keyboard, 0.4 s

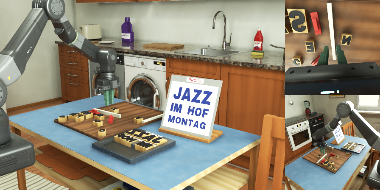R -170 458 1653, 0 100 0, 62 0 78, 20. Base. Camera 530, 0 25 97, 100 1 0

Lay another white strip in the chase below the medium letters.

> d2 f33
